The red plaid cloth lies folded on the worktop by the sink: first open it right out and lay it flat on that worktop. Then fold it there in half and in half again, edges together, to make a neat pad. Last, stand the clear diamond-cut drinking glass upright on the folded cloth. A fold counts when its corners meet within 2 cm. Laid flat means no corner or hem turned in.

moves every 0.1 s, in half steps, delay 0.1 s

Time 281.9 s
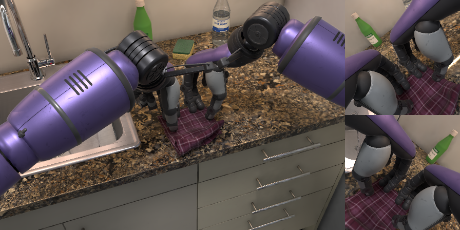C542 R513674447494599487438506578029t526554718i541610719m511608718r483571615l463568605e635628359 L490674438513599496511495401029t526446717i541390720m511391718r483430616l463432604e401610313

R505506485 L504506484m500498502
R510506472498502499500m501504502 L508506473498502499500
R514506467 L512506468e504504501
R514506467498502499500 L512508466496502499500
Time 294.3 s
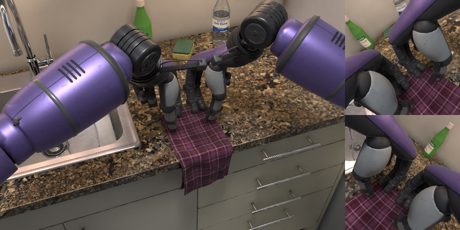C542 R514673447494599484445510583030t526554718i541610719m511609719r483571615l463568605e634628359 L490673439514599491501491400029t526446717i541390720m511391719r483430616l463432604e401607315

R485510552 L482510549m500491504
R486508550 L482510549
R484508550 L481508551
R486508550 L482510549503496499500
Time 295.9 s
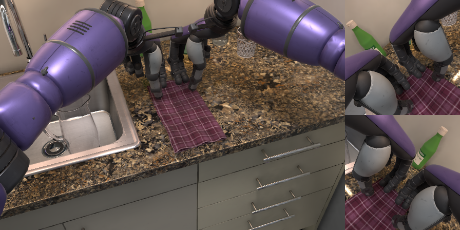C542 R503673482493599486444508583031t526554718i541610719m511612720r483571615l463568605e606600371 L479673475514599493502492400030t526446717i541390720m511389720r483430616l463432604e421596331

R503492497t500486500i500514500m499522501e471462504 L499492497500500500500t500514500i500486499m500477502
R504478495500500500500t500479500i500520500m499532500e482460508 L500480494t500521501i500481500m500466501
R507468488504500501500t500481500i500519500m499531499e495478509 L504470484502500501500t500519500i500481500m500469498
R509464476503500503500m500510498e506494502 L509466476504500501500m500488498
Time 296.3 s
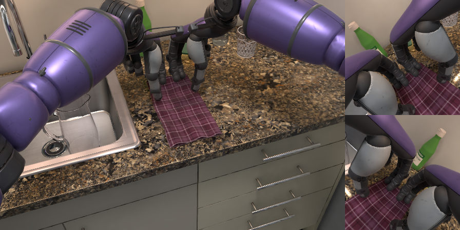C542 R503671482494599487445507583071t526536718i541628719m510640721r483571615l463568605e610600372 L478671474514599494503493400071t526464718i541373719m511359721r483430616l463432604e419596330

R513474460503500503500m501493499e518512498 L513474460506500502500m500507499
R515488452503500503500m501488500 L516488450504502501500m500514500
R516500450502498501500m500492500 L515500448502502501500
R513500452502498501500 L516500450502502501500
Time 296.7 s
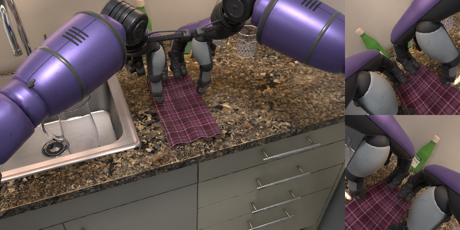C542 R505667474491599493446501584082t526528718i541635719m511637719r483571615l463568605e622607371 L481666466512599500503499400081t526471717i541365719m511362720r483430616l463432604e411598326

R513498454 L515498452500502500500
R515500454498498499500m500499500 L515502454498502499500e501506498
R513502460 L513506460497502501500
R511508464496496499500 L511508464
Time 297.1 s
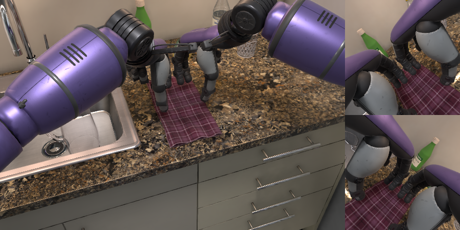C542 R508666465490599497446497584081t526528718i541635719m511635719r483571615l463568605e632615367 L484667457511599503504503400080t526471717i541365719m511364720r483430616l463432604e404602320

R509506463 L511506464
R510506465498498499500 L509504465498502499500
R506502477 L506502477
hold
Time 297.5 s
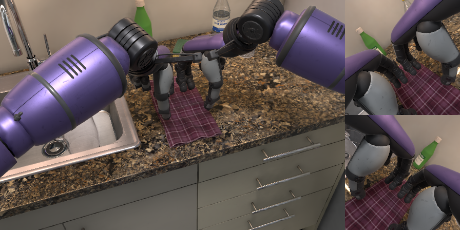C542 R510668458490599497445496584080t526528718i541635719m511635719r483571615l463568605e637620365 L486668450511599504503504400080t526471717i541365719m511364720r483430616l463432604e401605317

hold
R500500500
hold
hold
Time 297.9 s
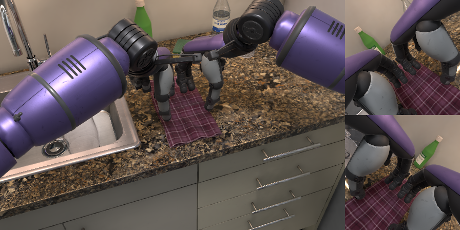C542 R510668458490599496445498583080t526528718i541635719m511635719r483571615l463568605e637620365 L486668450511599503502502400080t526471717i541365719m511364720r483430616l463432604e401605316

L501496496
L501496496
hold
hold
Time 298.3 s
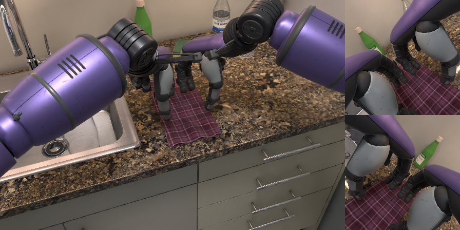C542 R510668458490599496445498583080t526528718i541635719m511635719r483571615l463568605e637620365 L486668450511599503503502400080t526471717i541365719m511364720r483430616l463432604e401605316

hold
hold
R501500504499506504500t500493500i500507500m500507500 L496500505501494498500t500507500i500493500m500493500
R498502510495514507500t500487500i500513500m500513500 L492500510500490494500t500513500i500487500m500488500
R500502513495516509500 L491502512501490492500
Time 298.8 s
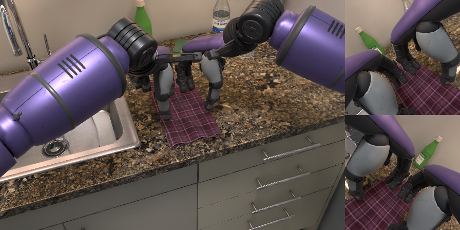C542 R510668458489599496446498584084t526527718i541637719m511637719r483571615l463568605e637620365 L485668451511599503504503400084t526473717i541363719m511362720r483430616l463432604e401605317

R498502512497516508500 L491502514502490490500
R498502512499516508500 L491502512503488491500
R498500510497516508500 L492500510503488492500
R500500506 L496502505
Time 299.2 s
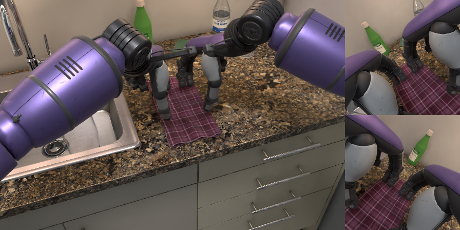C542 R509669462482598494457498590106t526516718i541648719m511648719r483571615l463568605e635622363 L484668454518598505512502401105t526484717i541352719m511352720r483430616l463432604e401607316

hold
hold
hold
hold
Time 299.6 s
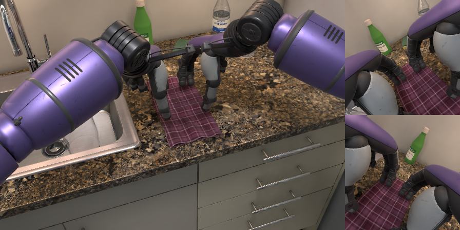C542 R509669463480598493461498592106t526516718i541648719m511648719r483571615l463568605e635623363 L483669455520598505515502401105t526484717i541352719m511352720r483430616l463432604e402608315

hold
R501498498
R499496497 L501500498
hold
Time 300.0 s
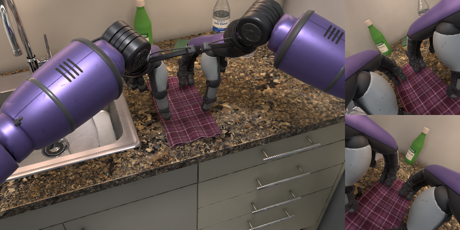C542 R509669463481598494461498592106t526516718i541648719m511648719r483571615l463568605e635623363 L483669455519598506515503401105t526484717i541352719m511352720r483430616l463432604e402608315

L501498498
hold
hold
R501504496 L501506498
R501512496e486494503 L501514498
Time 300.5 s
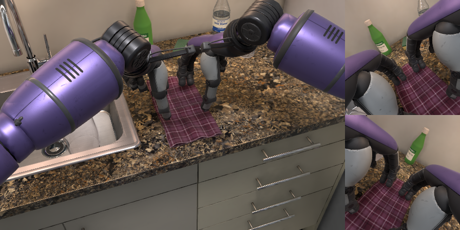C542 R509669463481598494461498592106t526516718i541648719m511648719r483571615l463568605e634623363 L483669456519598506515503401105t526484717i541352719m511352720r483430616l463432604e402608315

R501518498e487496502 L501518496
R503518499502500501500e483498500 L501518496
R501516496 L501516496
R499514496 L501516496
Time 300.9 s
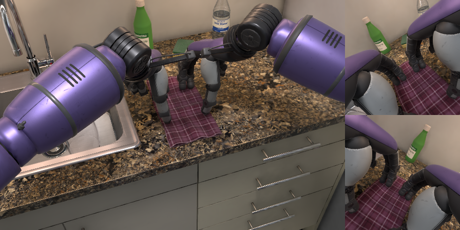C542 R509673463481598494460498592106t526516718i541648719m511648719r483571615l463568605e635623362 L483673456519598505515503401105t526484717i541352719m511352720r483430616l463432604e402609315

R499510496 L501510496
Rt501500500 Lm500499500
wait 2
Rt501503500i500498500m500499500 Lt500497500i500502500m500501500
Rt500511500i500490500m500490500 L499506496503498499500t500489500i500510500m500510500
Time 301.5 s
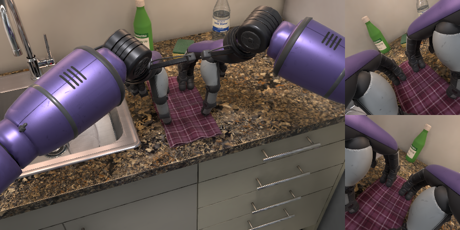C542 R509674463480598494460497592106t526515717i541648719m511648719r483571615l463568605e635624362 L483674456519598506515503401106t526484717i541352719m511352719r483430616l463432604e403610315

R501506496502502501500t500513500i500488500m500488500 Lt500487500i500512500m500512500
R501506496t500512500i500488500m500488500 Lt500488500i500512500m500512500
Rt500510500i500488500m500488500 Lt500490500i500512500m500512500
Rt500509500i500488500m500488500 Lt499491500i500512500m500512500
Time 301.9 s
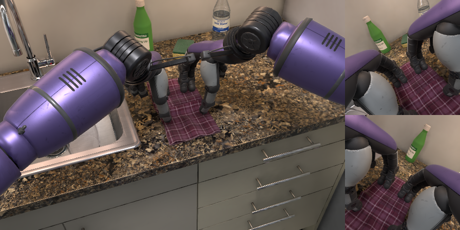C542 R509674463480598495461497592084t527526717i541636719m511636719r483571615l463568605e635624362 L483674455520598507516503401083t527473717i541365719m511364719r483430616l463432604e402610314

Rt499509500i500495500m500490500 Lt499491500i500505500m500510500
Rt499509500i500496500m500495500 Lt499491500i500504500m500505500
Rt500501500m500499500 Lt500499500i500503500m499501500
Rt500507499i500492499m500495499r500500496l501501496 Lt500493499i500508499m499504499r500499496l501500497
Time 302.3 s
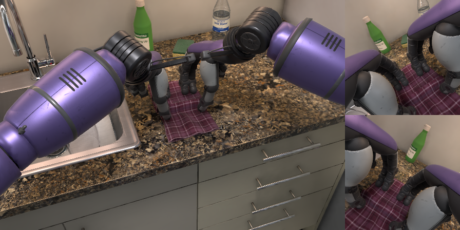C542 R509674463480598495461497592062t527536717i541625719m511624719r483571615l463568605e635624362 L483674455520598507516504401062t527463717i541375719m512376719r483430616l463432604e402610314

R503506499500500500500t501514498i499490499m499491498r500500495 Lt501486497i499510498m499509498r500500495l501499495
Rt501515498i499491499m499491498r500500495l502501495 L499506497i499509498r500500495
Rt500509499i500494499m500493499r500500495l501501496 Lt500492499m500506499r500500495l501499496
Rt499501500r500501495l501501496 Lt499501501i500502501m500502501r500499495l501499496
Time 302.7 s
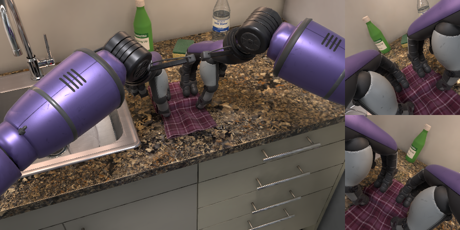C542 R509674463480598495461497592040t528549716i540614718m511617717r483571611l463569600e635624362 L483674456520598507516504401040t528451715i540386718m511383717r483429611l463431599e402611314

Rt499497501i501499500m500498501r500501495l500501496 Lt499504501i501500501r500499495l501499496
Rt499496501i500500501r500501495l500501496 Lt499505501r499499495l500499496
Rt499496501r499501495l500501496 Lt499504501m500501501r499499495l500499496
R501504496t499496501i500499501m500500501r499502498l500501498 Lt499503501m500500501r499498498l500499499
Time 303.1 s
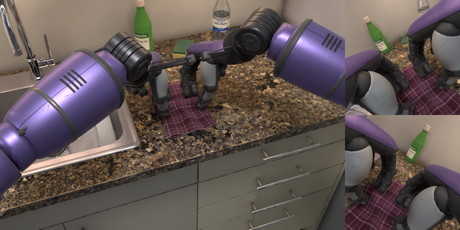C542 R509674463480598495461496592037t527550716i541612718m511614718r483571604l463571594e635624362 L483674456520598507516504401040t527452716i541388718m511385718r483429605l463429594e402611314

Rt499498501m500499501r499501502l501500502 Lm500501501r500499502l501501502
Rt500505499i500496499m500496500l501499503 L499506496t500495500i500503500m500503500l501501503
R501508496t501512497i499493498m500493498r500501500l501500501 L499508496t501489498i499506499m500506498r500499500l501500501
Rt501512497i499493498m499493498r500502497l500501497 Lt501486497i499508499m499507498r499498496l500499497
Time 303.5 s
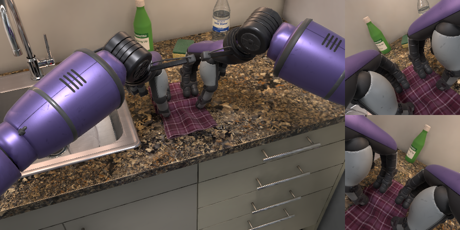C542 R509674463480598495461496592036t527549717i541610719m511612718r482572604l462571595e635624362 L483674456520598507516504401040t527453717i541388718m511386718r483428605l463429595e402611314

R503506497t500506499r500501496l500501496 Lt500489498i499507499m499507499r499499495l500499496
Rt499500501i500499501m500498501r499501496l500501496 Lr499499496l500499496
Rt499498501r499502497 Lt500498500r500498497
Rt499497501 L499504497497500501500t500502501i501501501m500502501
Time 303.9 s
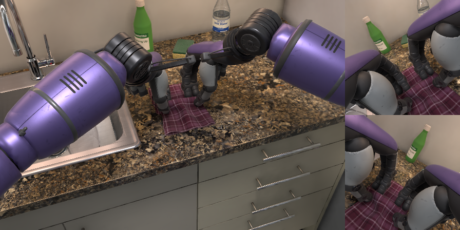C542 R508674463480598496461496592020t527559715i540604717m511606716r482574600l462572591e635625361 L483674456520598508516504401018t528439714i540397717m511393716r482427600l462428591e402611314

Rt500497501i501500500m500500501r500501499 Lt499504501i501499501m500501501r500498498
Rt500496501r500500501l501500501 Lt499505502
Ri501501501m500501502r500499503l502499503 Lt499504502i500499501m500500502r500500501l501500501
Rt499497502r500498505l502498504 L498506495t499503502r500501503l501501502
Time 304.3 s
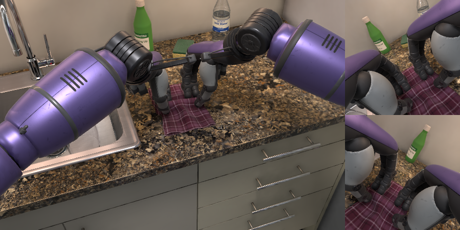C542 R509674463480598496461496592023t527556716i541604718m511605717r482575599l461573590e635625361 L483674456519598507515504401021t527443716i541397718m511394717r482425598l461427589e403610314

Rt499497501r500498505l501498505 Lr500502504l501501504
Ri500499500r500498505l501498505 Li500502500m500501501r500502505l501502505
Rt500499500m500500501r500499505l501499504 Lr500502505l501502505
Rt500498501i499500500m500501501l501500503 Lt500502500i501500500m500500501l501501503
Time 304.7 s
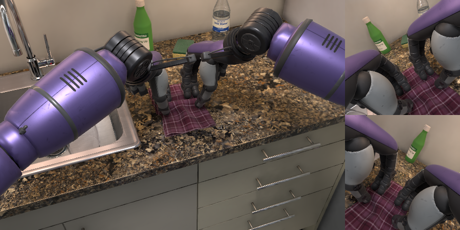C542 R509674463480598496461496592026t527553717i542605719m511605718r483572606l462570596e635624361 L483674456519598507516504401023t527445717i541397719m511395718r483427603l462429594e403610314

Rt500493501i500509501m500509502r500500504l501500503 L499508496t500509500i501490501m500491501r500501503l501500503
R501506496t500485501i500518501m500520502r500500504l501499504 Lt500517501i500482501m500480501r500503506l501502505
Rt499482501i500517500m500521501r500500504l501498504 Lt499519501i499483500m500479501r500503506l501503505
Rt499484500i500516499m500520500r500500503l500500503 Lt499516501i500483500m500480501r500502505l501502504
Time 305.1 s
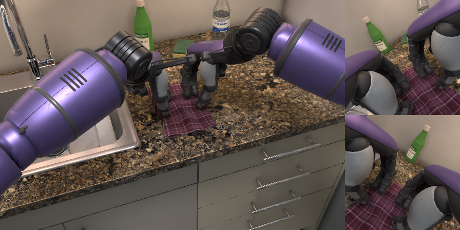C542 R509674463480598496461496592040t527547718i541614720m511613719r483572611l463569601e635624362 L483674456519598507516504401039t527452717i542387720m511387718r483429609l462431599e403610314

Rt499488500m499514500r500499503l500500502 Lt499513500m500486501r500500503l501500503
Rt499490500m499509500 Lt499510500i500494500m500490501r500499503
Lt499508500l500499501
Lt499505500
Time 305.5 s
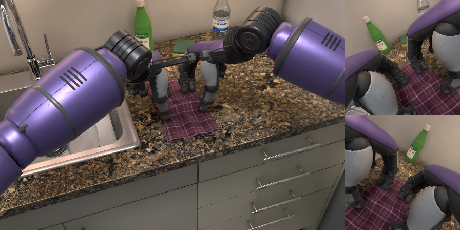C542 R509674463480598495461497592073t527533717i541630719m511634719r483571615l462568604e635624362 L483674456519598506516503401072t527468717i542371720m511367719r483431615l463433604e403610314

Rt500502500m500502500 Lt499503500i500501500m500495500
Rt500508500i500498500m500498500r500500498l501501498 Lt500495500i500503500m500501500r499499499l500499499
Rt500514499i500495500m500495500r500500495l501501495 Lt500490499i500505499m500504499r499499496l501499496
Rt501517498i499493499m500492499r500500495 Lt500486499i500506499m500508499r500500495l501499495
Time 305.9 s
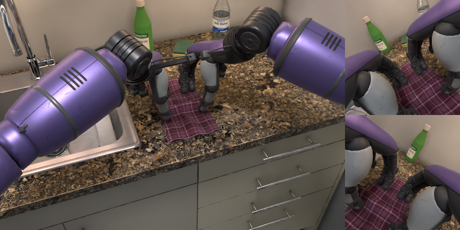C542 R509674463480598495461497592073t527533717i541630719m510635719r483571615l463568604e635624362 L483674456519598506516503401075t527469717i541372720m511364719r483430615l463432604e403610314

Rt500511498r500500495l501501496 Lt500489499r500500495l501499496
Rt500503500i500497500r500501495l501501496 Lt500495500r500499495l501499496
Rt499497501i501500501m500499501r500501495l501501496 Lt499500500i500501500m500502501r500499495l501499496
Rt499496501r500501495l500501496 Lt499502501r500499495l501499496
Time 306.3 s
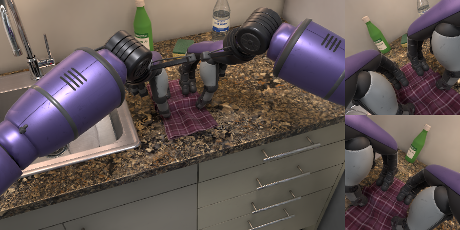C542 R509674463480598495461496592051t527548716i541623718m511628717r483571608l463570597e635624362 L483674456519598506516503401056t528456716i541377719m511371718r483429609l463430598e403610314

Rt499496501r499501495l500501496 Lr500499495l500499496
Ri500499500r499502498l500500499 Lt499503501r499498497l500500498
Rt499496501r499501502l501499502 Lr499499501l500501501
Rr500500504l501499504 Lr500500504l501501504
